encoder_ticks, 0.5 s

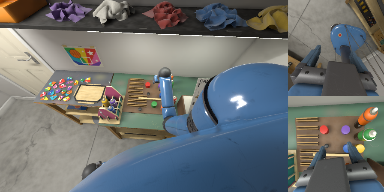R joints 23 10 107 1 -91 -1, 539 -408 1054, 40 -16 -90, -38 -93 0, 70. L joints 3 -42 122 0 -80 0, 172 220 885, 0 0 -100, 5 -100 0, 94. Torso joints 829. Base. Head -28 58. Camera 91 -32 1741, 47 -25 -85, -47 -88 0
2310,2166,3263,2054,1007,2042,70,2079,1571,3437,2048,1135,2049,94,829,0,0,2048,1730,2707

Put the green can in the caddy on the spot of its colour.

2451,2214,3181,2067,1066,2008,70,2080,1571,3437,2048,1135,2048,94,829,0,0,2048,1730,2707
